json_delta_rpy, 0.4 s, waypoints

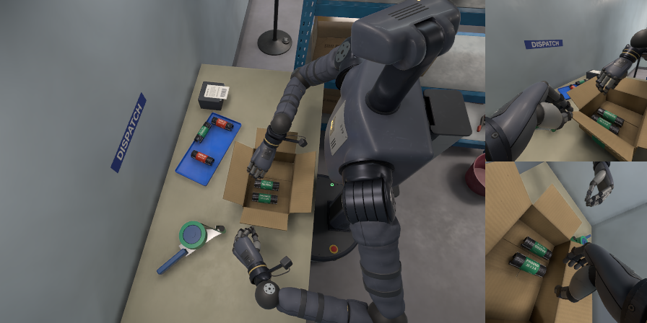R 345 5 153, 27 -7 -96, 25 97 0, 50, tips 15 14 124, 21 79 126, 4 79 125, -12 80 122, -27 82 110. L 353 266 212, -5 -67 -74, -82 46 -35, 0, tips 15 -41 124, 21 -51 126, 4 -49 124, -12 -51 122, -28 -53 110. Base. Camera 303 437 1164, 11 -41 -91, -99 -11 -7

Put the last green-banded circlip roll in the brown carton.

{"right": {"position": {"x": 75.5, "y": -56.5, "z": 28.9}, "rotation": {"roll": -0.9, "pitch": -0.7, "yaw": -25.4}, "thumb": {"thumb_x": 0.1, "thumb_y": -0.7, "thumb_z": 0.2}, "index": {"index_x": 0.0, "index_y": -0.5, "index_z": 0.0}, "middle": {"middle_x": 0.0, "middle_y": 0.1, "middle_z": 0.0}, "ring": {"ring_x": 0.0, "ring_y": 0.2, "ring_z": 0.0}, "little": {"little_x": -0.4, "little_y": -0.7, "little_z": -0.1}}, "left": {"position": {"x": 0.0, "y": -0.3, "z": 0.2}, "thumb": {"thumb_x": -0.1, "thumb_y": -3.0, "thumb_z": -1.2}, "index": {"index_x": -0.7, "index_y": 3.3, "index_z": -1.0}, "middle": {"middle_x": 0.1, "middle_y": 0.7, "middle_z": -0.4}, "ring": {"ring_x": 0.0, "ring_y": -0.5, "ring_z": 0.0}, "little": {"little_x": 0.1, "little_y": 0.0, "little_z": 0.0}}}
